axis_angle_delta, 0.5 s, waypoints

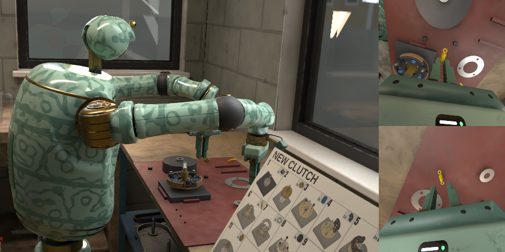R 593 -106 55, 0 0 -100, -67 -74 0, 26. L 456 24 105, 0 0 -100, 100 7 0, 9. Base. Camera -57 -1375 571, 31 92 -24, 95 -30 5

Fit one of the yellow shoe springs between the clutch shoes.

right position: 0.0 0.0 0.0; rotation: -0.11 -0.88 0.46 0.3
left position: -4.9 -8.1 -1.1; rotation: -0.01 0.00 1.00 18.9; gripper: 0.0
base: 0.0 0.0 0.1
